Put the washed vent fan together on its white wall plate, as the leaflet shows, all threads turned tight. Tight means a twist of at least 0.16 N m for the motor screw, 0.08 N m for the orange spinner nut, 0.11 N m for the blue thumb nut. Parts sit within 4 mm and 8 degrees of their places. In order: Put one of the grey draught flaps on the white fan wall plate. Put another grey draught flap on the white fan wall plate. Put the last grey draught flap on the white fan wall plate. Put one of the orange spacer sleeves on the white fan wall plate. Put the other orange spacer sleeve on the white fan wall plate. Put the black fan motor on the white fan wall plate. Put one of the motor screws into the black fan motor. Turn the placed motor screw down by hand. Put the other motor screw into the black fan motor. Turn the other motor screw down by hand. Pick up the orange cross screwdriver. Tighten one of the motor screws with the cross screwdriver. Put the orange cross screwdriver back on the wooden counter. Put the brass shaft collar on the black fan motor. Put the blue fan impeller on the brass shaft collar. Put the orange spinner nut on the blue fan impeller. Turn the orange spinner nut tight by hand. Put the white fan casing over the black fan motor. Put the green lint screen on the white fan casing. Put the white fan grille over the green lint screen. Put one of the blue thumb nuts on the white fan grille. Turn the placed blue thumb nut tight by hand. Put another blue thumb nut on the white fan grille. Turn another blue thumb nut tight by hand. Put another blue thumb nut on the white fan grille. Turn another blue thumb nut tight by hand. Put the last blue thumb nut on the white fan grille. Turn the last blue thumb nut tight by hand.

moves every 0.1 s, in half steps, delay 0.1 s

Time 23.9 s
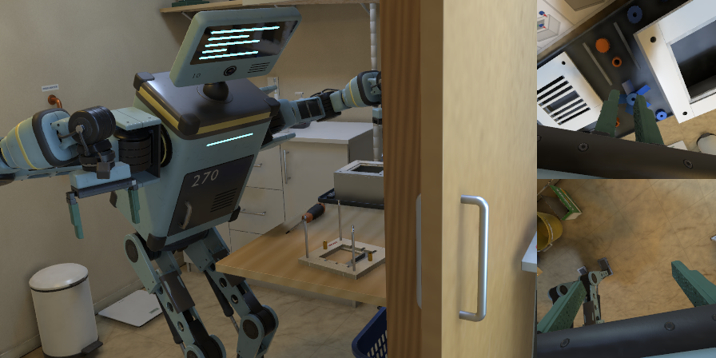C514 R410592531500600500419500441110e341558557 L595598711500600499404500470020e545570765

L568498613502450500500e495498503
L568502613502452500500e503500497
L568508611502452500500
L565518609502452500500
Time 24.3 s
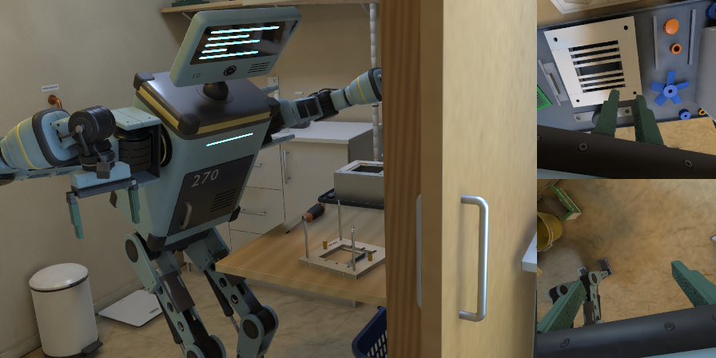C514 R410592531500600500419500441110e341558557 L610597737500600499424499436020e544569766

L563534608502456500500
L561546600504462499500
L550566584504476499500
L539578564
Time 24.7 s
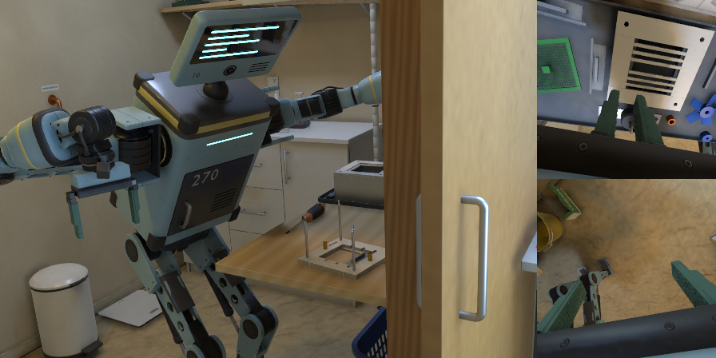C514 R410592531500600500419500441110e341558557 L622604757499600499444499417020e547567763

L523578542
L512566522
L504538509
hold
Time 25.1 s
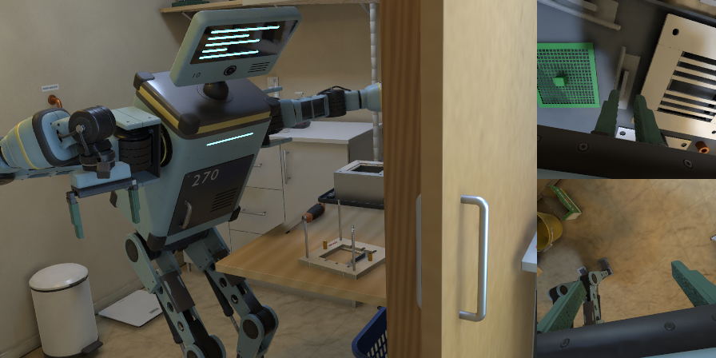C514 R410592531500600500419500441110e341558557 L628619766499600500447499415020e551566760

L500502500
hold
L500502502
L500514502
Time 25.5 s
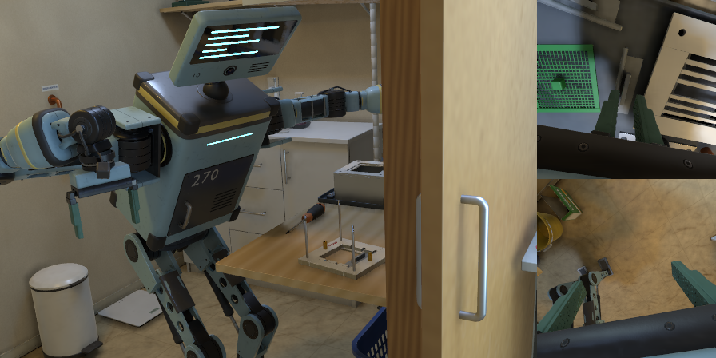C514 R410592531500600500419500441110e341558557 L628621766500600500447500415020e551567760

L500526502
L500530502500498500500
L500526500
L500514500
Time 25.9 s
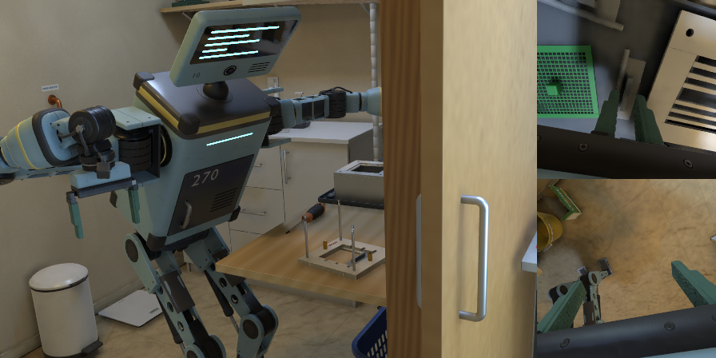C514 R410592531500600500419500441110e341558557 L628626766500600500448500415020e551567759

L500504500
hold
L500500500500500500480
hold
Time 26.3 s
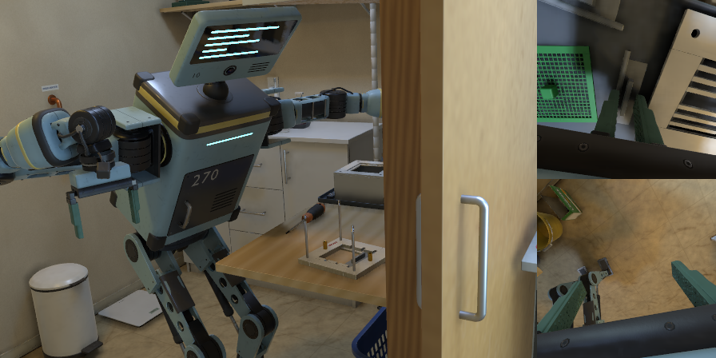C514 R410592531500600500419500441110e341558557 L628627766500600500448500415016e551567759

hold
hold
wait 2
L500490500
L500476498
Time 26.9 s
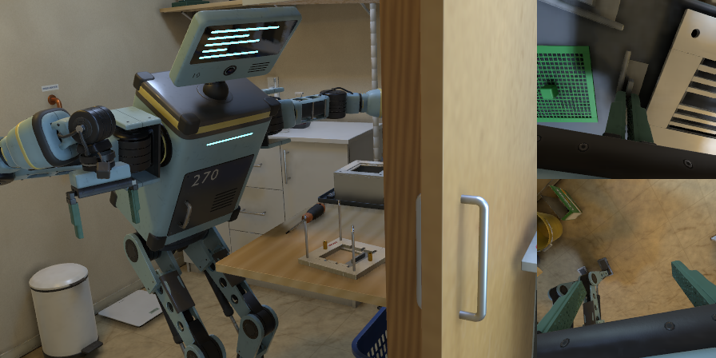C514 R410592531500600500419500441110e341558557 L628627766500600500448500415005e551567759

L496446491
L489418480e488500511
L476408456500504500500e482504517
L463410435500508500500e478506518
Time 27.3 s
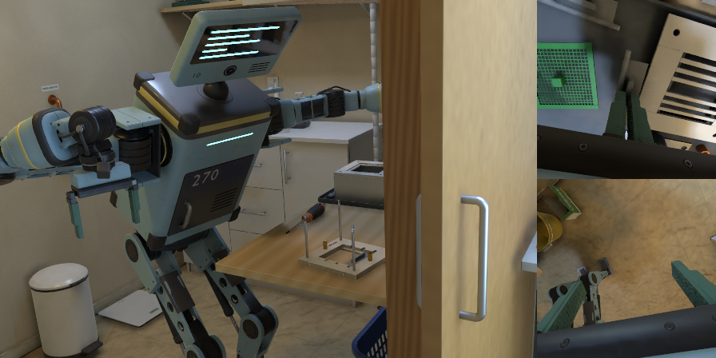C514 R410592531500600500419500441110e341559557 L626614763500600500448500415005e548567762

Re498500500 L453426419500522502500e478508518
L443444407499536502500e481508515
L439460400499544502500e485506512
L436470397499546502500e489506507
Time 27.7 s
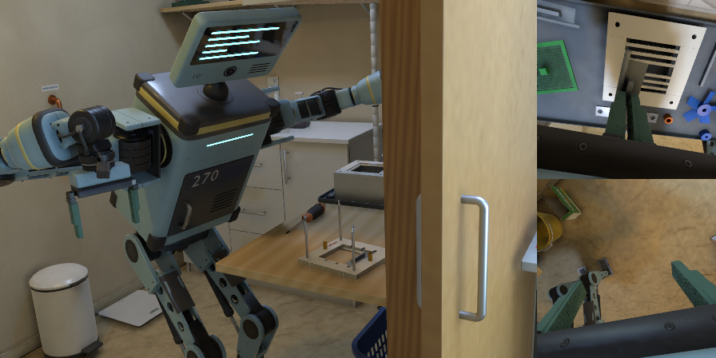C514 R410592531500600500419500441110e341559557 L617600748501600500436501424005e545568765

L437478392499546502500
L435486391499546502500
L433492391499546502500
L435494393499548502500
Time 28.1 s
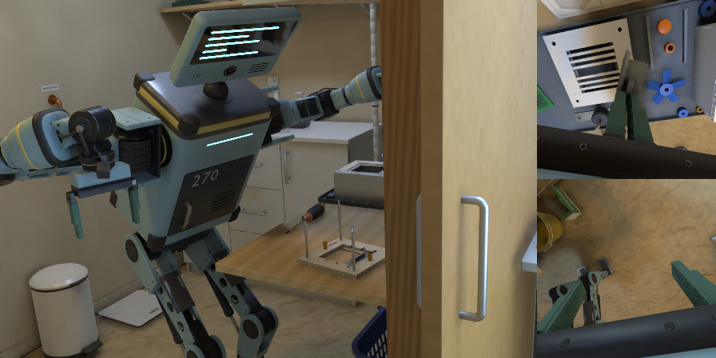C514 R410592531500600500419500441110e341559557 L604595726501600501414501449005e543569766

L435498391499550502500
L435500391499550502500
L433500391499548502500
L433500391499546502500
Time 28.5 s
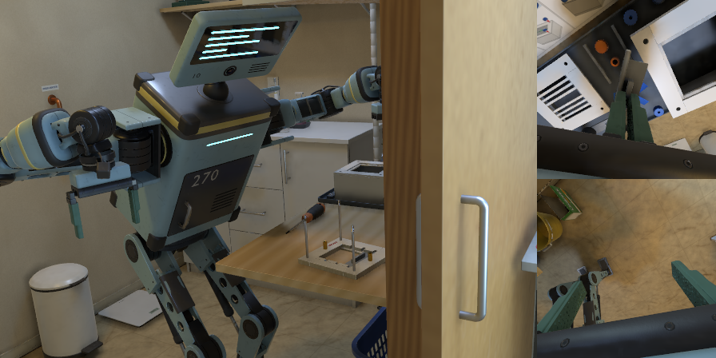C514 R410592531500600500419500441110e341559557 L588594701501600500401501486005e550565761

L432500389499548502500
L435500391499552502500
Re500500502 L435500393499556502500e553470433
L433500393499554502500
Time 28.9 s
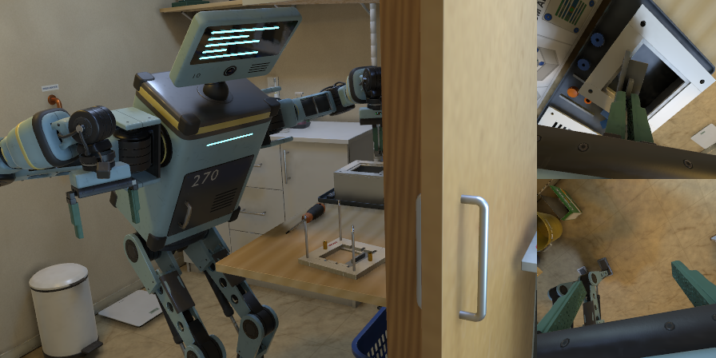C514 R410592531500600500419500441110e341559557 L574594678500600500403500523005e561561748

L435498393498548500500
L435500393498544500500
L435500393500542502500
L435500393500540502500e536468383
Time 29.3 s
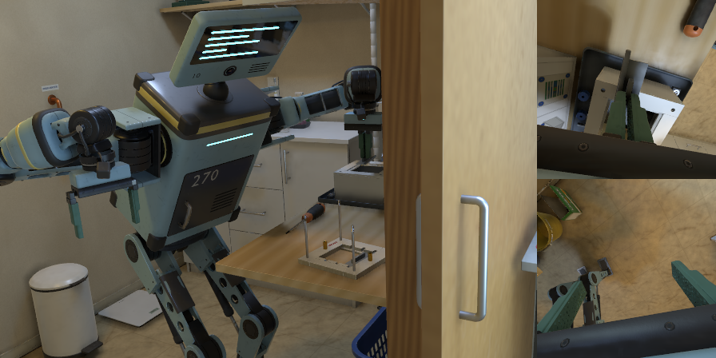C514 R410592531500600500419500441110e341559557 L562594658501600500414501551005e569555734

L435500393498538500500e525466378
L436498395498536500500e514470379
L436500395498530500500
L436500395498526500500
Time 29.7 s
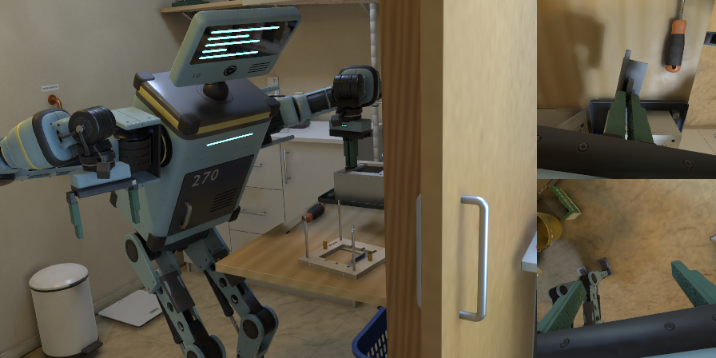C514 R410592531500600500419500441110e341559557 L547594633500600500435500576005e575548701

L435498393500522500500
L435498393500516500500
L438500394498512500500
L439500392e456486385
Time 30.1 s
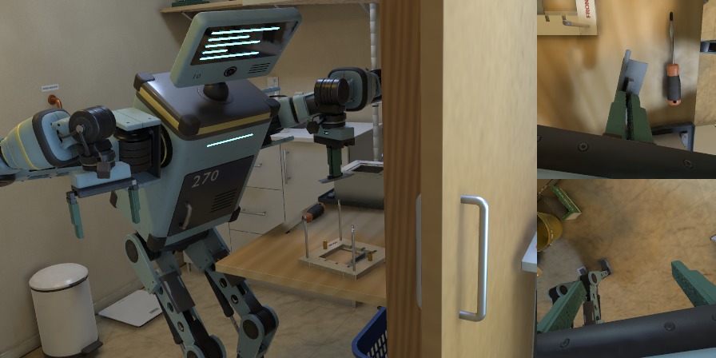C514 R410592531500600500419500441110e341559557 L535593613500600501445499584005e572546680

L445500390
L452500386498496499500
L474504383498486499500
L501506384498476499500
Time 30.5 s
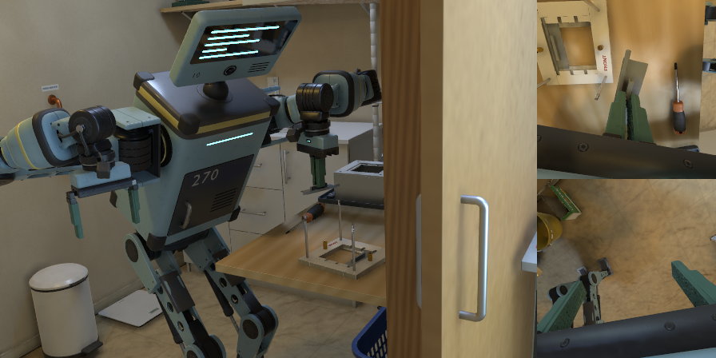C514 R410592531500600500419500441110e341558557 L521593586500600500446500584005e558544651

L542520405498466500500
L572538426498462500500
L570570451498474499500
L550596471
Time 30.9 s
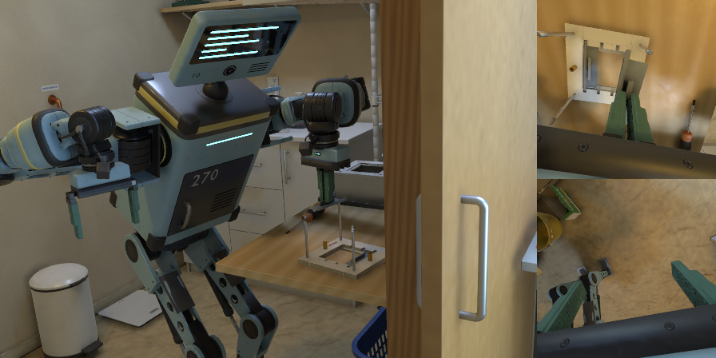C514 R410592531500600500419500441110e341558557 L530599567499600500428499569005e551550641

L530602486500500498500
L517588494
L510568499
L504548501
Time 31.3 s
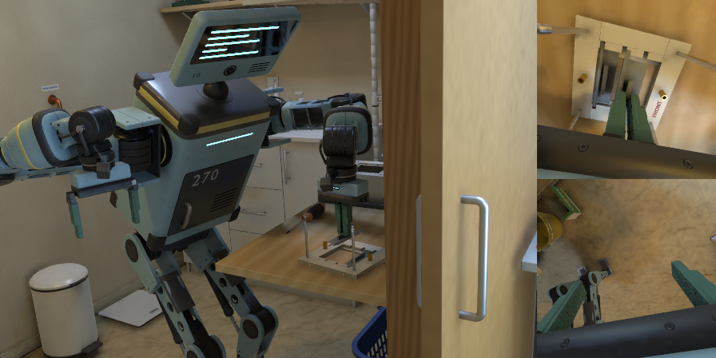C514 R410592531500600500419500441110e341558557 L535617564500600500427500569005e551559640

L502524501
L500508500
hold
L500500500
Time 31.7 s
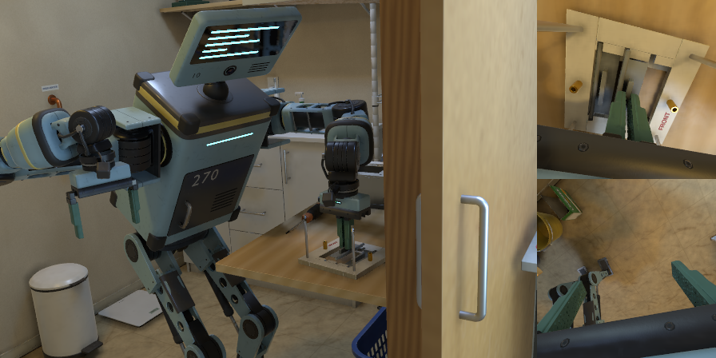C514 R410592531500600500419500441110e341558557 L536624564500600500427500569005e551562640

hold
L502502501
L502504501500498500500
L502508500
L500508500
L500508500
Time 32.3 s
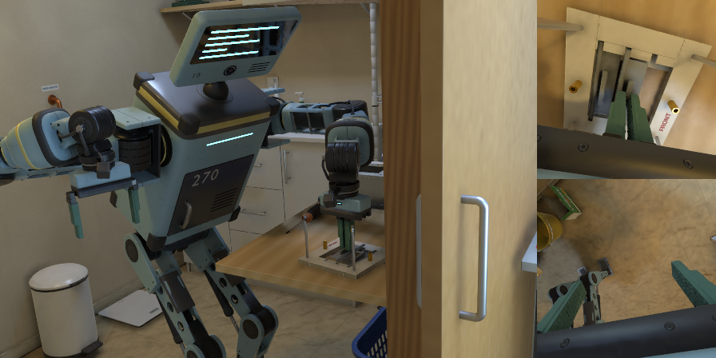C514 R410592531500600500419500441110e341558557 L536625564500600500427500568005e551563640

L500508500
L500506500
hold
hold
